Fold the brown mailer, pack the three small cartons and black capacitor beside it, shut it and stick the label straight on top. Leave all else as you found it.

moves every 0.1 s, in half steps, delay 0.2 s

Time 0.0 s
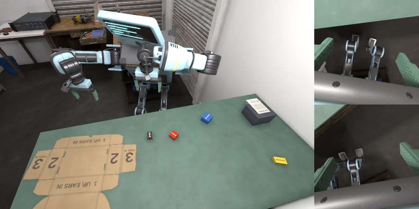C547 R396645397500600499401500513110e349609456 L488630397500600501401500513110e562592402

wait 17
R500494500 L500494500
R500484500e500506492 L500484502e496504494
R500472502e500504490 L500474502e494500490
R500466500e502492492 L500466500e494488494
R500458500e504484492 L500458500e494480498
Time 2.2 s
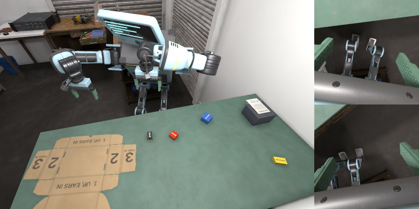C547 R396641398500600499401500513110e349610455 L488626397500600501401500513110e562592401

R502450500e506480492 L500450500e492476500
R502454500498500500500e504478494 L500454500498500500500e494474500
R500458500e504474496 L500458500e496472500
R498456500e504470496 L500456500e496468502
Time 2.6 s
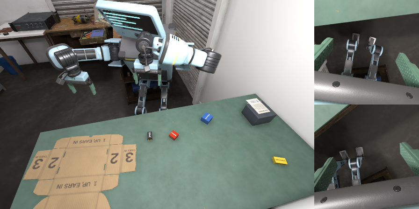C547 R396631398500600499401500513110e350605453 L488616397500600500401500513110e560587401

R500456500e506468496 L500456500e496466502
R500456500e506466496 L500454500e496466504
R500460500e504470496 L500460500e496470502
R500460500e504470498 L500462500e496468502
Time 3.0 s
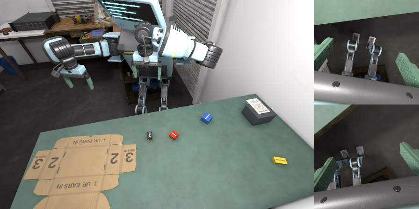C547 R396621398500600498401500513110e351598452 L488606397500600500401500513110e559579401

R500456500e504464498 L500456500e498464504
R500454500e506464498 L500454500e496464504
R500456500e506466498 L500456500e496464504
R500456500e506462500 L500456500e498462506
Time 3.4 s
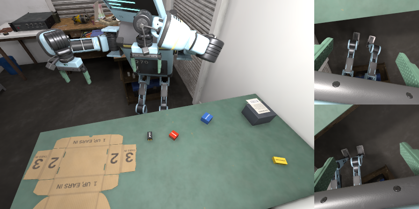C547 R396612398500600498401500513110e352591452 L488597398500600500401500513110e558572402

R500460500e504464500 L500460502e498464506
R500464500e504470500 L500464502e498468504
R500458500e506464502 L500458500e498464506
R500454500e506456504 L500452500498500500500e498460508
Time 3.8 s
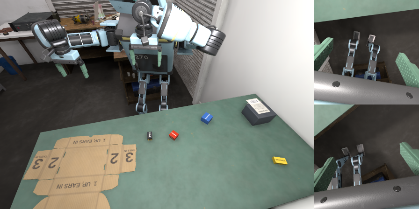C547 R396603398500600498401500513110e353584452 L488588398500600500401500513110e558564403

R500456500e506454506 L500456500e498460510
R500458500e506458506 L500460500e498462510
R500462500e506462506 L500464500e498468510
R500468500e508466506 L500466498e496472510
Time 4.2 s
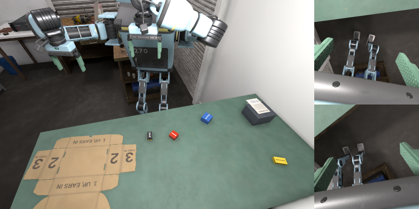C547 R396593398500600498401500513110e355574453 L488578398500600499401501513110e557555405

R500478500e506466510 L500474498502500500500e498476512
R500486498e506472510 L500486498e498486508
R500502498502500500500 L500502498502500500500e498502502
L500506496e498508498
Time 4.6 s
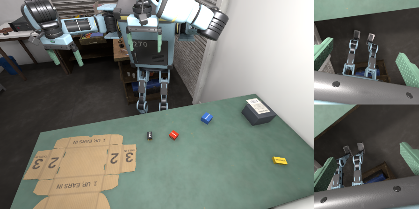C547 R396587398500600498401500513110e356567455 L488572398500600500401500513110e556550407

R500500500 Le496504498
hold
hold
L512504496504494490460e502486504
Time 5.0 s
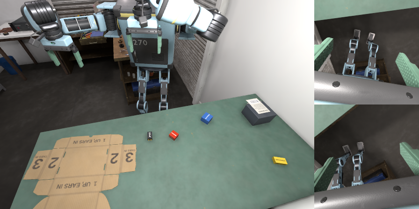C547 R396588397500600499401500513110e356567455 L488573397500600501401500513110e556552407

L528512486508488480460e502470508
L544522479510482470460e506456514
L554526475513478464460e498446518
L548524479512478468460e492450518
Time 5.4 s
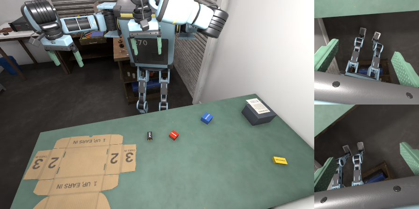C547 R396588397500600499401500513110e356567455 L493576394514599506401513505078e557546408

L534516485508484478471e492468512
L518510492504492488500e494484506
L506502498
hold
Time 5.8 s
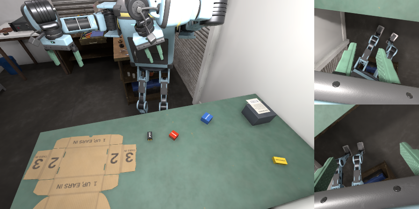C547 R396589397500600500401500513110e356567455 L501581391530594516405531495035e555539411

hold
R502502498506506494460e500494500 L500498500
R502504496514514488460e502486498
R504508496520522484460e504482496
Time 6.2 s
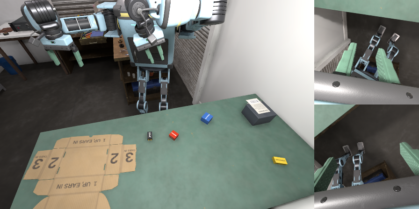C547 R396588397502600501401502515106e356566455 L501580391530594516405531495035e555539411

R506510496524530478460e506480494
R506510496528532476460e506482496
R504510494528532476472e506482496
R504510496522526480500e504486498
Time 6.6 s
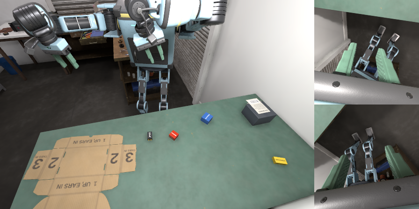C547 R397590396519597517407512535049e357562454 L501580391530594515405531495035e555539411

R504506496514518486500e502490500
R502500498508510492500
hold
hold
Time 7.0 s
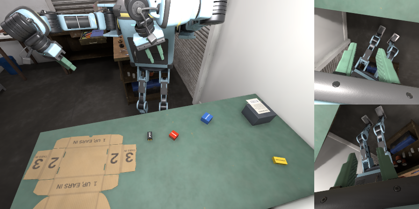C547 R398592396533591525415516550035e358560453 L501580391530594516405531495035e555539411

R502504500508510496500 L498514492498502502500e502496502
R504508498518522488500 L498534484498504504500e504492504
R506514494526532482500 L498554472498506506500e504496502
R508516492534542477500 L499566464498506508500e506512496
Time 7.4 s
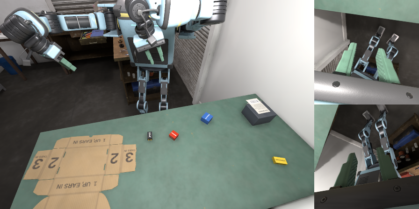C547 R399593395541586529422516561035e358562453 L501585389528595514404529497035e556538412

R510522492546556473500 L499572462496508510500e504526488
R512522488556568471500 L497572462496508510500
R512528488560572471500 L497576464496508510500
R512526488560574473500 L497574462496508510500
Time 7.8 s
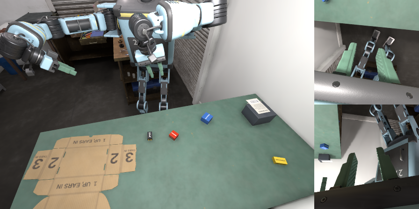C547 R401597393567567533453504588035e358568452 L500599381523597511403523501035e557543410

R512526488560574475500e467532548 L499572464496508510500
R514528488560574475500e463526557 L499572464496508510500
R514528488562574475500e463524565 L499574464496508510500
R514528488560574475500e463520573 L497572464496508510500
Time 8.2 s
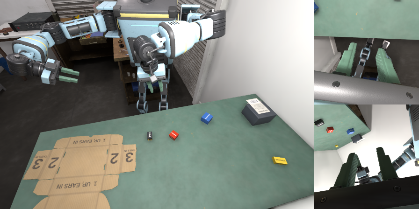C547 R404603391591539512503465594035e352576461 L500615373517598507402516506035e558553407

R516530488560574473500e467514576 L497572464496508510500
R516534488560574471500 L499574462496508508500
R516530486558574471500 L497572462496508510500
R516534486558574471500 L497576464496508510500
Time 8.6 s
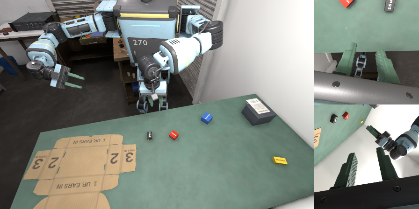C547 R407609388594522473534425556035e345579477 L499631365510599504401509512035e557562405

R518532486558572469500 L499572464496508510500
R518532486557572467500 L499570464496508510500
R516534484557574467500 L498558470496508508500
R516536484557574467500 L498540478
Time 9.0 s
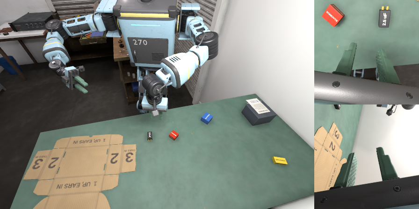C547 R410617385573522436527404499035e342580487 L499647358503600502402502518035e555574404

R516536484556572469500 L498520488498502502500
R516538484556572469500
R516536482556572469500
R516542480558574469500
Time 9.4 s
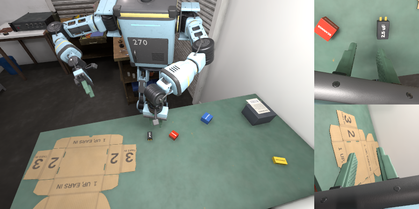C547 R414624381540540417489413453035e344585483 L498653355501600500402500520035e553578404

R518542478560574471500
R518544480562572473500
R520546480562572475500
R522550478564572477500
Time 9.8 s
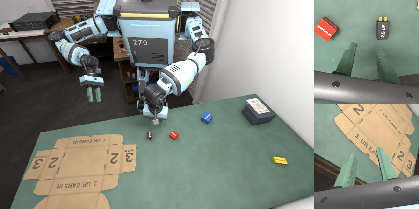C547 R419634377510570429440447440035e353591463 L498653355501600500402501520035e553578404

R524552478562574479500
R526554478560578481500
R526552478554580481500e591518425
R524550478546580483500e587516441
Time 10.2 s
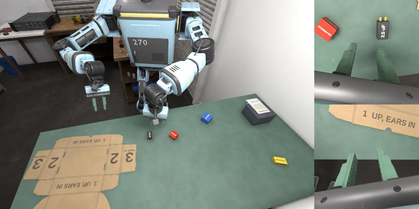C547 R424645372495595468406484468035e371595443 L498653355501600500402501520035e553578404

R518538482536568485500e569514461
R512526488524552486500
R504516494512530494500
R500504498504510498500
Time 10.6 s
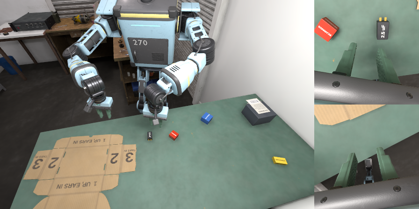C547 R429653368499600499401500516035e386598433 L498653355501600500402500520035e553578404

hold
hold
hold
B501498501
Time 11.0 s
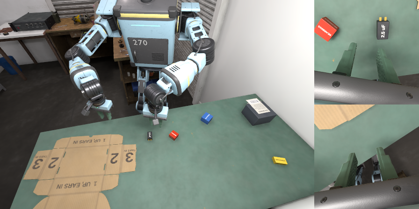C547 R429654368500600501402500521035e387599433 L498653355501600500402500520035e553578404

B502496502
B504492503
R498502500 B507488505
B509485506
B510482507
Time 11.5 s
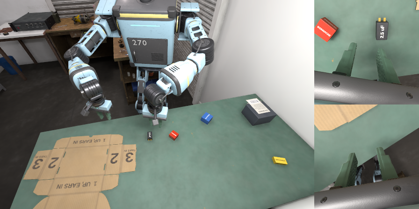C547 R427654367500600500402500520035e385599431 L497653354500600500402500520035e551578403

B512479509
B513476511
B515473511
B516471512
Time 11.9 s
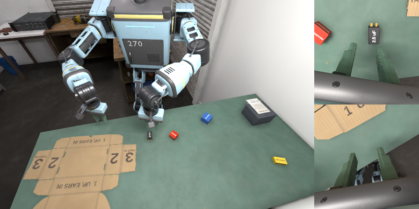C547 R422654362500600500402500517035e377599424 L492653350500600500401500517035e544578401

B518469513
B519467514
B520465515
B520464515
